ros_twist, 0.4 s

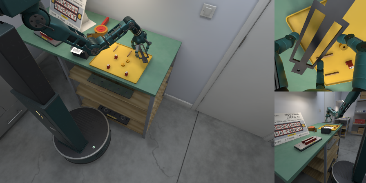R 515 -315 976, -2 -3 -100, -66 75 -1, 89, tips 0 -59 152, 43 25 152, -43 25 153. Base. Camera -353 -683 1836, 52 21 -82, 44 -90 5

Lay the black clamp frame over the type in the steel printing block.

twist: {linear: {x: -0.017, y: 0.218, z: 0.050}, angular: {x: -0.05, y: 0.18, z: 0.10}}
gripper: {position: 0.074}
thumb: {thumb_x: 0.000, thumb_y: 0.000, thumb_z: 0.000}
index: {index_x: 0.002, index_y: -0.003, index_z: 0.000}
middle: {middle_x: -0.002, middle_y: -0.005, middle_z: 0.000}
cmd_vel: {linear: {x: 0.000, y: 0.000}, angular: {z: 0.000}}
